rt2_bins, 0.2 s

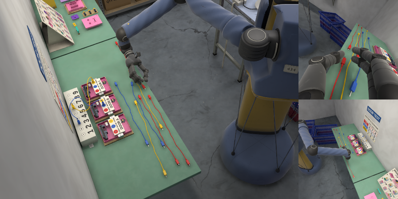R 23 -839 60, 75 53 -39, 66 -62 42, 19, tips 0 -22 176, 15 20 178, -15 20 178. Base. Camera 1211 -522 1375, -61 -15 -78, -14 99 -8

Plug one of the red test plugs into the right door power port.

0 127 128 120 129 129 127 223 128 128 128 128 128 128 128 128 128 128 128 128
